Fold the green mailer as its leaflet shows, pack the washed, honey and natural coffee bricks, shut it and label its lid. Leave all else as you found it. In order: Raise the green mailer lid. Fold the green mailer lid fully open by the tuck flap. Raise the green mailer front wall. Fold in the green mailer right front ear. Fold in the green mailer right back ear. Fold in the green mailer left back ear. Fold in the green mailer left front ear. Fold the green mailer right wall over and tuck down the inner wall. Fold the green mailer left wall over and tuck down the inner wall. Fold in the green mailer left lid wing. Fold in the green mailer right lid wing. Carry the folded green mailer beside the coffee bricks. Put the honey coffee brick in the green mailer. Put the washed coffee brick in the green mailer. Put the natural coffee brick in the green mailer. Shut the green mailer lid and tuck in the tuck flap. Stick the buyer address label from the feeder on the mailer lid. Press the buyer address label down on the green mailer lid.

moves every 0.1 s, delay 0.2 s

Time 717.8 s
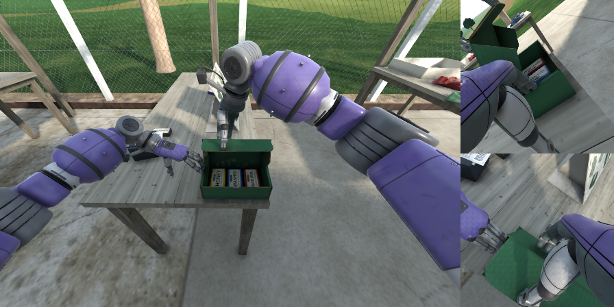C543 R494575339488591459488540591076t515501624i521591625m504592625r488592622e562541296 L460609338520598500402520502096t515512623i521395625m504394625r488394622e405565273 E500543

R500512488515501501500
R500513490514500501500t500502500 Lm500509502
R500515492513500500500e513508494
R500515493513501500500
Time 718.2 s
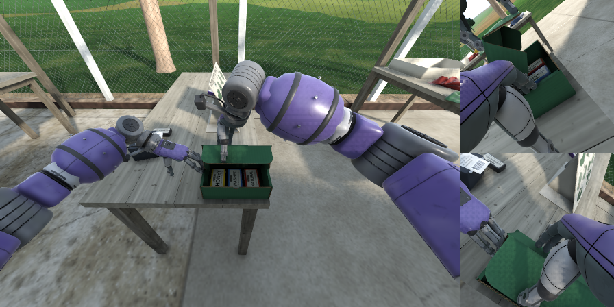C543 R495580334487597480489519598075t515501624i521591625m504592625r488592622e571547293 L460609338520598500402520502096t515512623i521395625m504394625r488394622e405565273 E500543

R500516493513501500500
R500518495512500500500 Lm499509503
R499519498511500500500
R499521501510500500500
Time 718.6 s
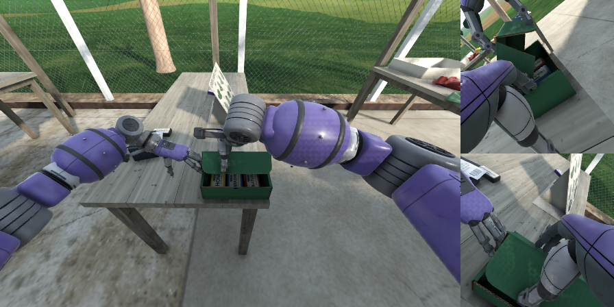C543 R495586331487599499490500599075t515502624i521591625m504592625r488592622e576551290 L460608338520598500402520502096t515512623i521395625m504394625r488394622e405565273 E500543

R500521505507500500500t500502501
R500521509503499499500
R500521510502499498500
R500519506505500498500t500505501e499507498 Lm500509501
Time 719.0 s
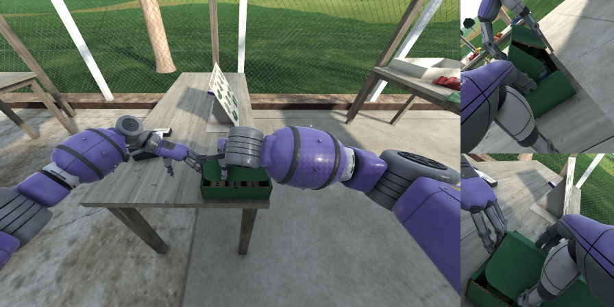C543 R494594332487599511489487599077t515499624i521592625m504592625r488592622e578557288 L460608338520598500402520502096t515512623i521395625m504394626r488394622e405565273 E500543

R500517501507500499500i500497501r500498499
R500516498509500499500t500510501i500494501m500497500r500494499
R500514498508500499500
R500510499
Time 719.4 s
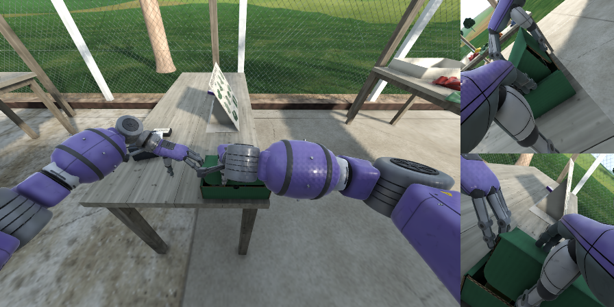C543 R494600334489597520488479597080t515497624i521592625m504593625r488590622e577560287 L460608338520598500402520502096t515512623i521395625m504394625r488394622e405565273 E500543

R500506501r500499500
hold
hold
hold
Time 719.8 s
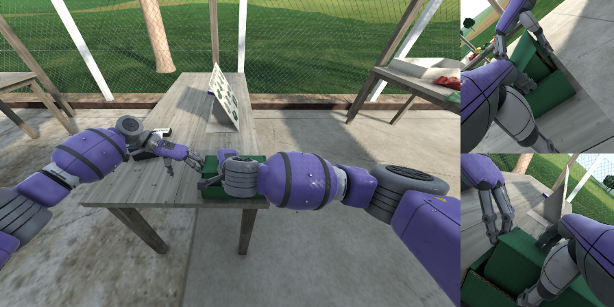C543 R494602333489596526488473595077t515499624i521591626m504592625r488587621e578563285 L460608338520598500402520502096t515512623i521395625m504394625r488394622e405565273 E500543

R501502494498500499500
R502500486497499498500
R503499481t499506500m500496500r500498500
R504500480497500498500t500503500i500494500m500497500
R505502480497500498500t500495499i500501500m501500500r500506500e503499499
R505504481497500497500e503498499
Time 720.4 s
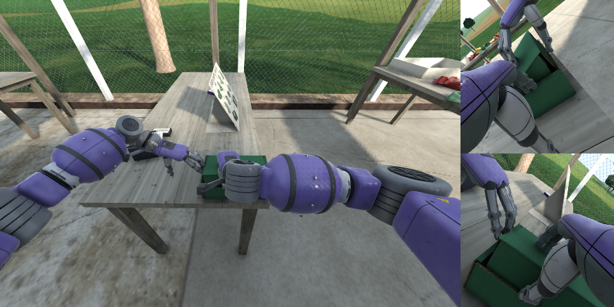C543 R495601328490596525487474596070t515506625i521591626m504592625r488587621e579563284 L460608338520598500402520502096t515512623i521395625m504394625r488394622e405565273 E500543

R507507482i500503500
R505507488498500498500t500498500i499501500 Lm499509502
Rm499497500
hold
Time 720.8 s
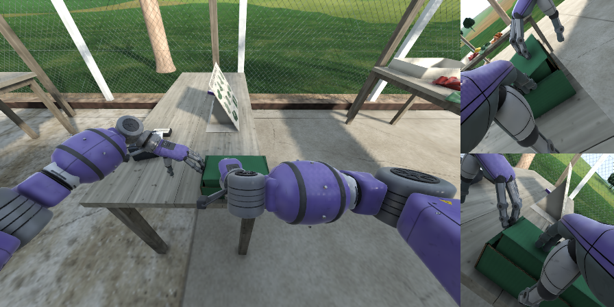C543 R497603320493597523486477596076t515502624i521592626m505594625r488592621e580564283 L460609338520598500402520502096t515512623i521395625m504394625r488394622e405565273 E500543

hold
R500500501500500500500i500499500m500496501 L500501501500500500500
hold
Rm500496501 Lm500507502
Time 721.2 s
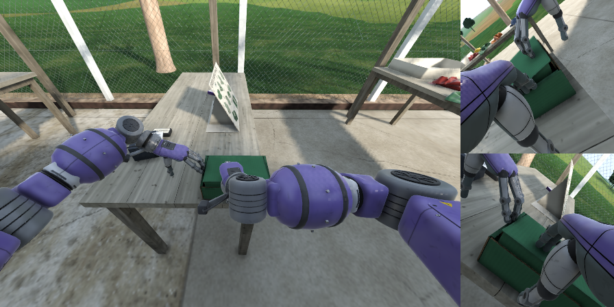C543 R498603318494597522486478596076t515502624i520593625m504594625r488593621e581564283 L460609338520598500402520502096t515512623i521395625m504394625r488394622e405565273 E500543

Lm501495499
Lm501492498
Rm500497500
R501503498 Lm500495499
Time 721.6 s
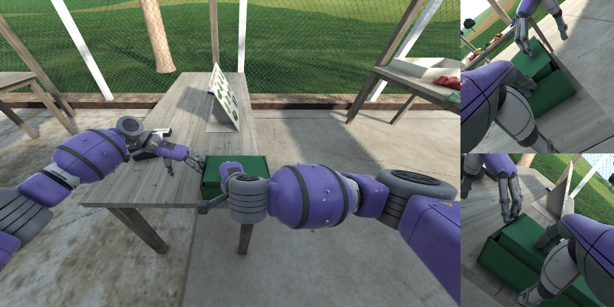C543 R498603318494597522486477596075t515502624i520592625m504592626r488593621e581564283 L460609338520598500402520502096t515512623i521395625m504400627r488394622e405565272 E500543

R503504494499500500500m500497499
R505507491 Lm500495499
R507510490501500499500
R508512491503500498500 Lm500495499
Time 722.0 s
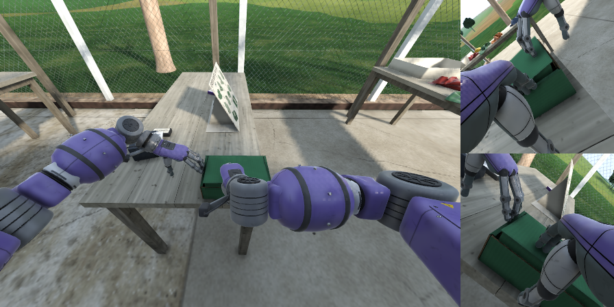C543 R498604317494597522486478596075t515502624i520592625m504591625r488593621e581564282 L460609338520598500402520502096t515512623i521395625m504397626r488394622e405565272 E500543

R507512494504500499500m500499500
R505511497501500499500
R503507499498500499500
R501503501497500499500m499500500 Lm499497500
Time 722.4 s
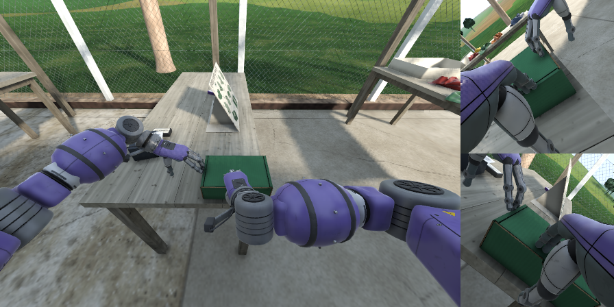C543 R501609314495597525485474595074t515502624i520592625m504590625r488593621e583567280 L460609338520598500402520502096t515512623i521395625m504394625r488394622e405565272 E500543

R501503501m499500501
hold
hold
hold
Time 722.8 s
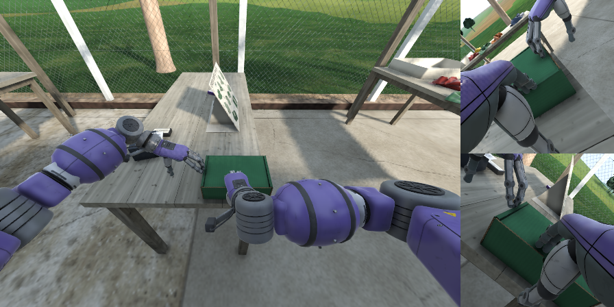C543 R502609314496597524485476596075t515502624i520592625m504591625r488593621e584567279 L460609338520598500402520502096t515512623i521395625m504394625r488394622e405565273 E500543

Lm500498500
Rm499501502
hold
hold
R501504501
hold
hold
hold
Lm500498499
Rm500501500
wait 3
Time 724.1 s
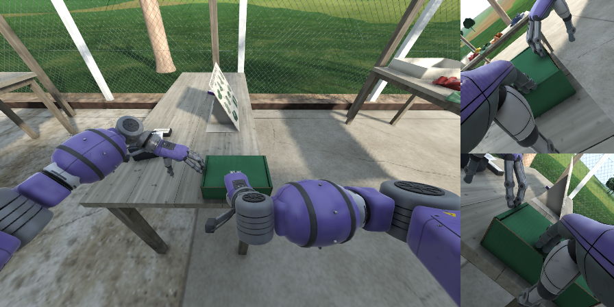C543 R502609314496597524485475596075t515502624i520592625m504592625r488593621e584568279 L460609338520598500402520502096t515512623i521395625m504394625r488394622e405565273 E500543

R501503501498500500500m499501501
hold
Lm500499500
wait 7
Rm499501502
Lm501499501
hold
hold
hold
Lm500498499
Rm500502500
hold
hold
hold
hold
